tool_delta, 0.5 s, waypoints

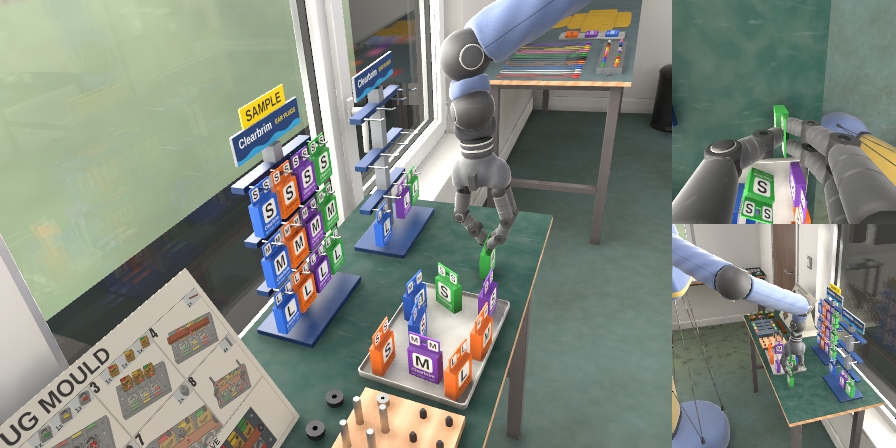R 233 602 922, 10 99 -9, 85 -13 -51, 0, tips 0 -10 176, 15 9 178, -15 12 178. Base. Camera 692, -6 50 86, 99 13 0

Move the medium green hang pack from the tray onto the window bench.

R500499504501500501500t500499500i500501500m500501500 B500500500
